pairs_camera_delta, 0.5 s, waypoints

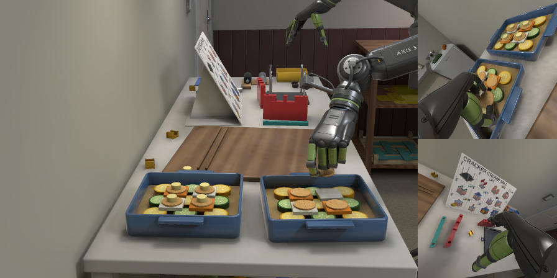R 308 -302 1706, 2 95 31, -88 -12 45, 96, tips 15 -12 123, 21 106 124, 4 106 125, -13 107 122, -28 104 102. L 234 73 1118, 2 95 31, 58 -26 77, 23, tips 16 -21 107, 17 -72 108, 6 -45 63, -10 -43 56, -22 -41 51. Base. Camera 1367, -2 -95 -31

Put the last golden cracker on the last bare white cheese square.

R: position x=+0 y=+0 z=+0 rotation rx=-0.1 ry=+0.0 rz=+0.0 thumb thumb_x=+0 thumb_y=+0 thumb_z=+0 | L: position x=+12 y=+36 z=-25 rotation rx=+0.1 ry=-1.0 rz=-0.3 grip=-15 thumb thumb_x=+0 thumb_y=-7 thumb_z=-2 index index_x=+1 index_y=+8 index_z=-3 middle middle_x=+0 middle_y=+0 middle_z=+0 ring ring_x=+0 ring_y=+0 ring_z=+0 little little_x=+0 little_y=+0 little_z=+0
